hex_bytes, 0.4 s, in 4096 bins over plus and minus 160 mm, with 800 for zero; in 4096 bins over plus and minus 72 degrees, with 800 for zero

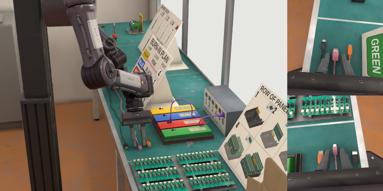R -25 902 1582, 12 85 -52, -98 0 -22, 24. L -148 902 2136, -12 86 50, 98 0 22, 28. Base. Camera 917, 0 41 91, 100 1 0

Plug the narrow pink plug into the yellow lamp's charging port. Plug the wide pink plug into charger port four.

80180180A7FF8057FFFFC8077FB8068008077FCFFF800800800
